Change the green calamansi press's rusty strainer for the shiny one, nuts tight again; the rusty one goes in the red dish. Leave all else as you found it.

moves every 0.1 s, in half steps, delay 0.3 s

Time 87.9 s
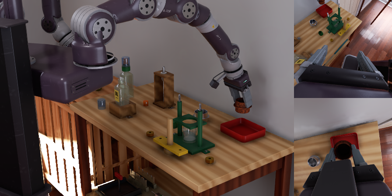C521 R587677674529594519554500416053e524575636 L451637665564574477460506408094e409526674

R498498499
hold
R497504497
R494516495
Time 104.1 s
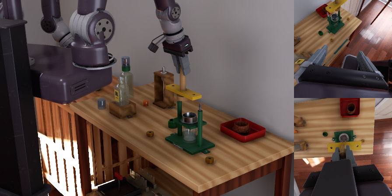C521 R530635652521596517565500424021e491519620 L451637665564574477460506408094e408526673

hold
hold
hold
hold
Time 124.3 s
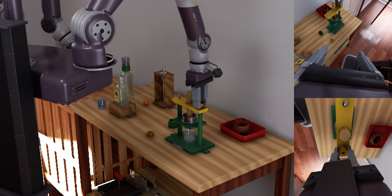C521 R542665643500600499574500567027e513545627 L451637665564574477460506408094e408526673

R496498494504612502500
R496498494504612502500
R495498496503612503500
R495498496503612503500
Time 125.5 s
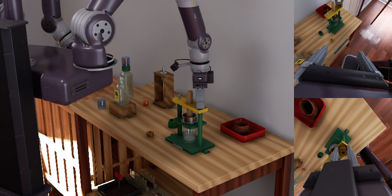C521 R542665643500600499479499402027e514545628 L451637665564574477460506408094e409526673

R495498497504612502500
R495498497504610500500
R496498498504612500500
R496498498504612502500
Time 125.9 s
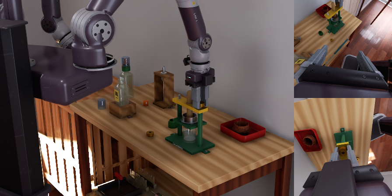C521 R542665643500600499413499450027e514545628 L451637665564574477460506408094e409526673

R496498498504610502500
R496498498504604502500
R496498498504564502500
R496498498502524501500
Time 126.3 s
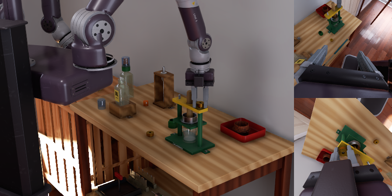C521 R542665643500600499405500530027e514545627 L451637665564574477460506408094e409526674

hold
hold
R496498498500452500511
R496498498498406499500
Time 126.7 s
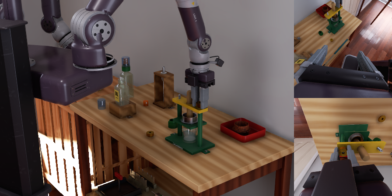C521 R542665643500600500431500572027e514545627 L451637665564574477460506408094e409526674

R496498498498392499500
R496498498498388499500
R496498498497388497500
R498498499497390497500
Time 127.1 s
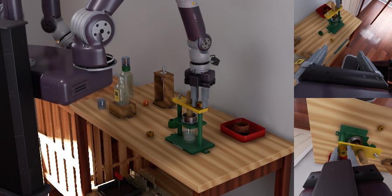C521 R542665643500600500411500545027e514545627 L451637665564574477460506408094e409526674

R498498499497388497500
R498498499499388497500
R498498499498388499500
R498498499496388498500
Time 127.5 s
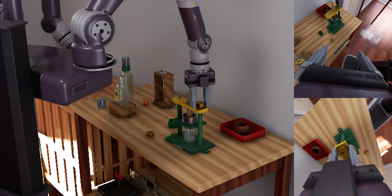C521 R541665643500600500403500475038e514545627 L451637665564574477460506408094e409526674

R498498499497388497500
R496498498498390499500
R496496498498390499500
R498496499499388497500
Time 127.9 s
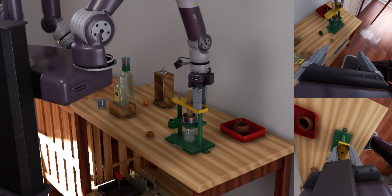C521 R542665643500600500465500407038e514545627 L451637665564574477460506408094e409526674

R498498499497388497500
R498498499496388498500
R498498499496390498500
R498498499499388497500
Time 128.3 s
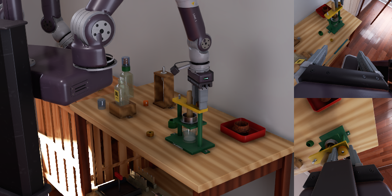C521 R541665643500600500545500411038e514545627 L451637665564574477460506408094e409526674

R496498498499390497500
R498498499496390498500
R498498499496390498500
R498498499499390497500
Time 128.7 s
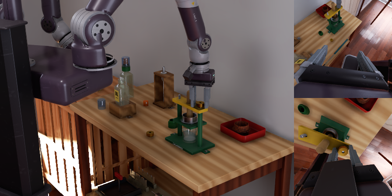C521 R542665643500600500593500464038e514545627 L451637665564574477460506408094e409526674

R498498499499390497500
R498498499499390497500
R496498498496388498500
R496498498497388497500
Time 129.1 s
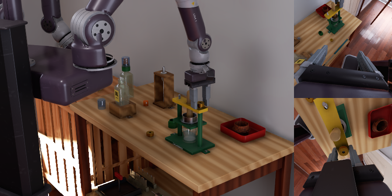C521 R542665643500600500584500554038e514545627 L451637665564574477460506408094e409526674

R498498499499390497500
R498498499498396499500
R498498499498436499500
R498498499500476500500
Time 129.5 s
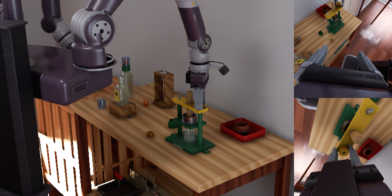C521 R541665643500600500517500599038e514545627 L451637665564574477460506408094e409526674

hold
hold
R496498498500548500462
R496498500502594501500
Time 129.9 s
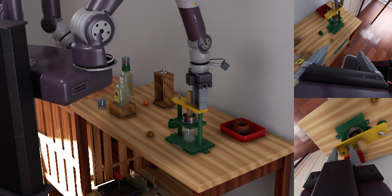C521 R542665643500600500467500594038e514545627 L451637665564574477460506408094e409526674

R497498497502610501500
R497498497504612502500
R497498497504612502500
R497498497504612502500
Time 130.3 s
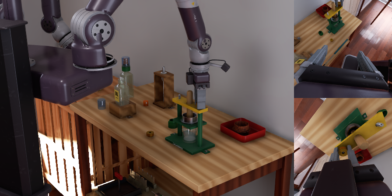C521 R542665643500600500490500599029e514545627 L451637665564574477460506408094e409526674

R497498497504610502500
R497498497504612502500
R497498497502612501500
R495498496501612503500
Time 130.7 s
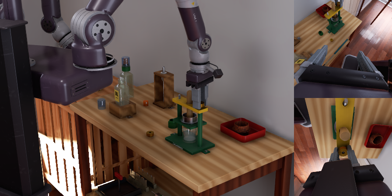C521 R542665643500600500574500567029e514545627 L451637665564574477460506408094e409526674

R495498496503610503500
R495498496503612503500
R495498496501612503500
R495498496501612503500
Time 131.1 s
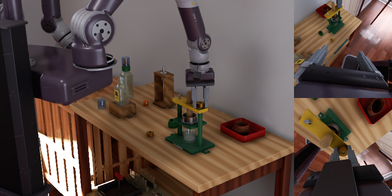C521 R542665643501600500599499490029e514545627 L451637665564574477460506408094e409526674

R495498496503612503500
R495498496504610502500
R495498496504612502500
R495498496504610502500
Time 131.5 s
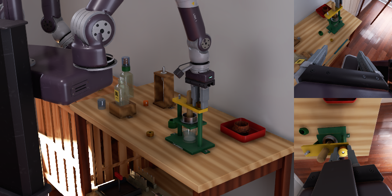C521 R542665643501600499559499419029e514545628 L451637665564574477460506408094e409526673

R495498496505612503500
R495498496505612503500
R495498496504610502500
R495498496502612501500
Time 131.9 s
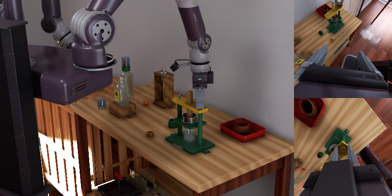C521 R542665643500600499480499402029e514545628 L451637665564574477460506408094e409526673

R495498496502612501500
R495498497504612502500
R495498496504612502500
R495498496501612503500
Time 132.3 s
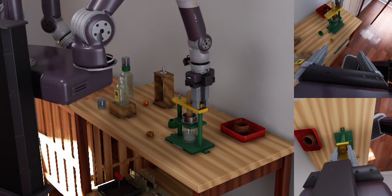C521 R542665643500600500420499440029e514545627 L451637665564574477460506408094e409526673

R495498496501610503500
R497498497501602503500
R496498498502566501500
R497498497502524501500
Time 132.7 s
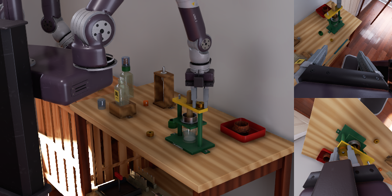C521 R542665643500600500405500531029e514545627 L451637665564574477460506408094e409526673

hold
hold
R497498497500452500510
R497498497498406499500
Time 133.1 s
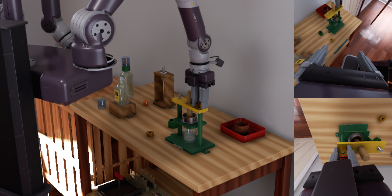C521 R542665643500600500431500572028e514545627 L451637665564574477460506408094e409526674

R496498498496388498500
R497498501499388497500
R497498501498390499500
R498498499498390499500
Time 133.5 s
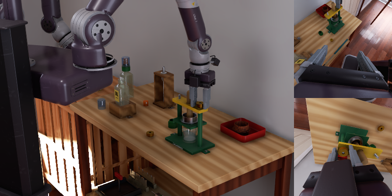C521 R542666643500600500411500546038e514545627 L451637665564574477460506408094e409526674

R498498499499390497500
R496498498499390497500
R496498498496388498500
R498498499496388498500
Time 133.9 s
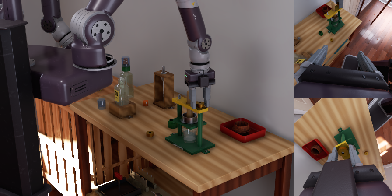C521 R541665643499600500407499464038e514545627 L451637665564574477460506408094e409526674

R498498499499390497500
R498498499499388497500
R498498499496388498500
R498498499496390498500
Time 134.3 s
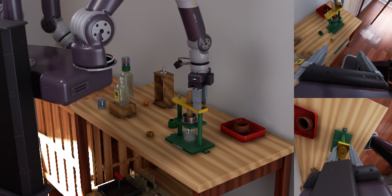C521 R541665643500600499464499407038e514545627 L451637664564574477460506408094e409526674

R496498498498390499500
R496498498498390499500
R498498499499390497500
R498498499499390497500
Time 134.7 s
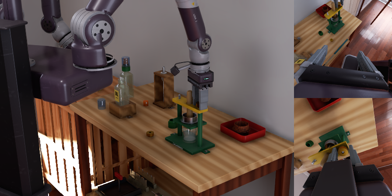C521 R542666643500600500545500411038e514546627 L451637665564574477460506408094e409526674

R498498499497388497500
R498498499497390497500
R498498499497388497500
R498496499498390499500
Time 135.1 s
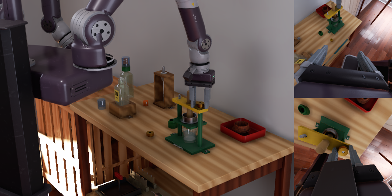C521 R541666643500600500597500474038e514545627 L451637665564574477460506408094e409526674

R496496498498390499500
R496498498499390497500
R496498498497388497500
R498498499497388497500
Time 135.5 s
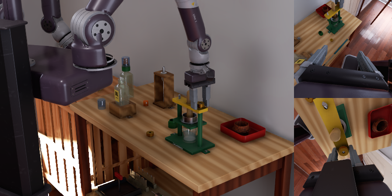C521 R542666643500600500589500545038e514545627 L451637665564574477460506408094e409526674

R498498499499388497500
R498498499498396499500
R498498499498436499500
R498498499500478500500
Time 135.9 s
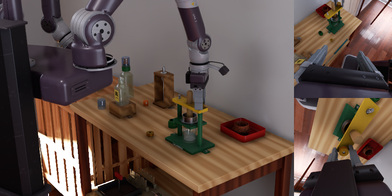C521 R541665643500600500517500599038e514545627 L451637665564574477460506408094e409526674

hold
hold
R498498499500548500462
R498498499502594501500
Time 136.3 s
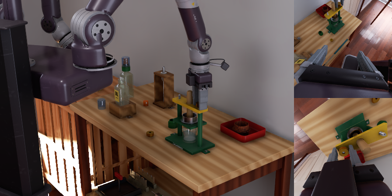C521 R542665643500600500467500594038e514546627 L451637665564574477460506408094e409526674

R497498497502612501500
R497498497504612502500
R497498497504612502500
R497498497504612502500
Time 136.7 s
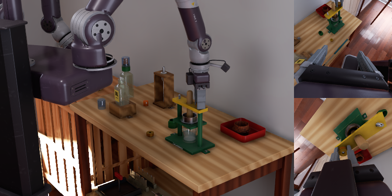C521 R542665643500600500490500599027e514546627 L451637665564574477460506408094e409526674

R497498497504612502500
R497498497504612502500
R497498497504612502500
R495498496504612502500
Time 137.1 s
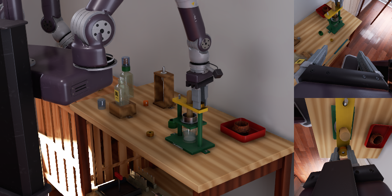C521 R542666643500600499574500567027e514545627 L451637665564574477460506408094e408526673

R495498496504612502500
R495498496504610502500
R495498496504610502500
R495498496503612503500
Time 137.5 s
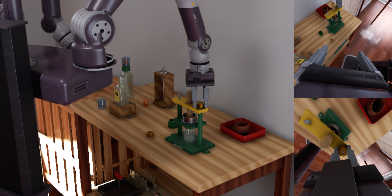C521 R542666643500600499599500489027e514545628 L451637665564574477460506408094e408526673

R495498496503612503500
R495498496505612504500
R495498496505612503500
R495498496505612503500
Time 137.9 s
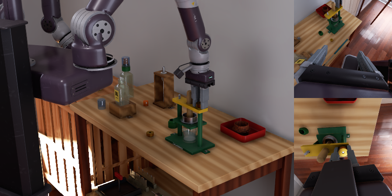C521 R542666643501600499559499420027e514545628 L451637665564574477460506408094e409526673

R495498497505612503500
R495498497505612503500
R495498497504610502500
R495498497504610502500
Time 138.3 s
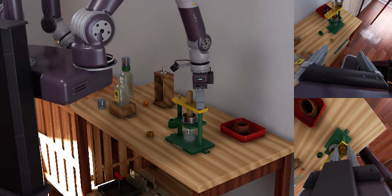C521 R542666643500600499480499402027e514546628 L451637665564574477460506408094e409526673

R495498497504612502500
R495498497504612502500
R496498498504612502500
R496498498504610502500
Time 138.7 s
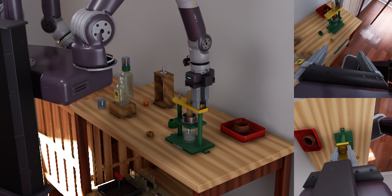C521 R542666643500600499420499441027e514546628 L451637665564574477460506408094e409526673

R496498498504610502500
R496498498504606502500
R496498498502564501500
R496498498502522501500
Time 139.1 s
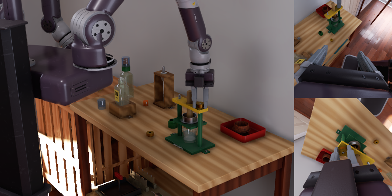C521 R542666643500600499404500529027e514546628 L451637665564574477460506408094e409526674

R496498498502504501500
hold
hold
R496498498502500501511
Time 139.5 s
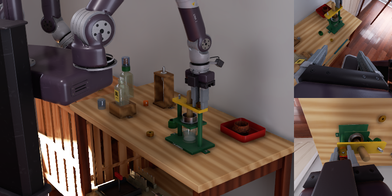C521 R542666643500600499430500572027e514546628 L451637665564574477460506408094e409526674

hold
hold
hold
R498498499500490500500
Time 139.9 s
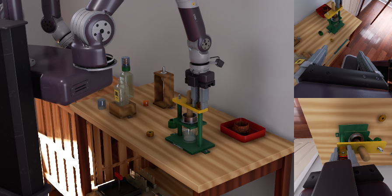C521 R542666643500600499431500572028e514546628 L451637665564574477460506408094e409526674

R498498499498452499500
R498498499499412497500
R498498499499394497500
R496498498498390499500
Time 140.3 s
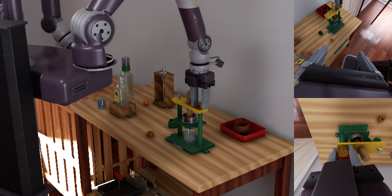C521 R541666643500600500429500570038e514546627 L451637665564574477460506408094e409526674

R498498499498386499500
R498498499499388497500
R496498498499388497500
R496498498496390498500
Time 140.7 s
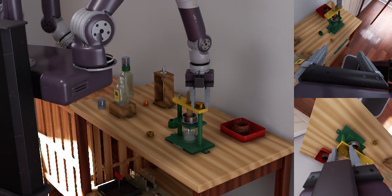C521 R541666643500600500400500505038e514546627 L451637665564574477460506408094e409526674

R498498499496390498500
R498498499498388499500
R498498499499390497500
R498498499499390497500
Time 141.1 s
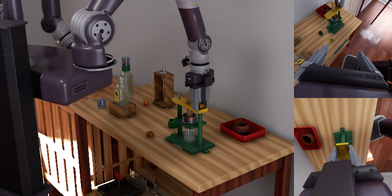C521 R541666643500600500429500429038e514546627 L451637665564574477460506408094e409526674

R496496498496388498500
R498496499496388498500
R497498501499388497500
R498500499499396497500
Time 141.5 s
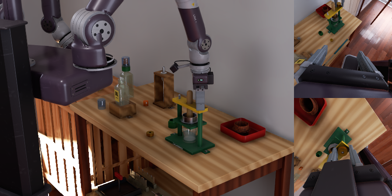C521 R542666643500600500505500400038e514546627 L451637665564574477460506408094e409526674

R496498498498434499500
hold
R498498499
hold
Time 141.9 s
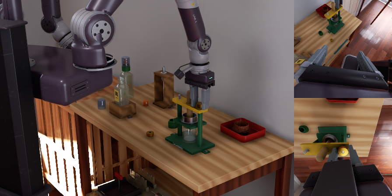C521 R541666643500600500570500429038e514546627 L451637665564574477460506408094e409526674

R498498499500500500462
hold
hold
hold
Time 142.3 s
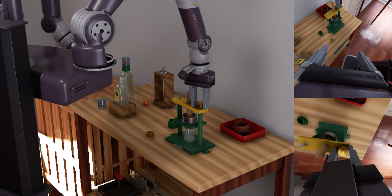C521 R542666643500600500582500443038e514546627 L451637665564574477460506408094e409526674

R498498499500508500500
R498498499500546500500
R498498499502588501500
R498498499504608502500
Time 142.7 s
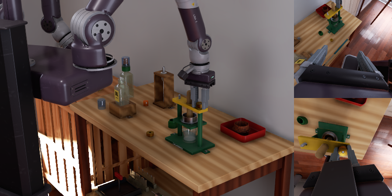C521 R541666643500600500582500443028e514546627 L451637665564574477460506408094e409526674

R498498499504610502500
R499498497504610502500
R499498497504610502500
R499498497504612502500
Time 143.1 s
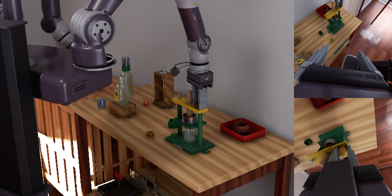C521 R541666643500600499531499405028e514546628 L451637665564573477460506408094e409526674

R497498497504612502500
R497498497504612502500
R498498495504610502500
R498498495504612500500
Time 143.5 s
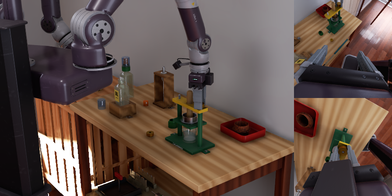C521 R541666643500600499460499408028e514546628 L451637665564573477460506408094e409526674

R497498497502612501500
R495498496502612501500
R495498496504612502500
R497498497504612502500
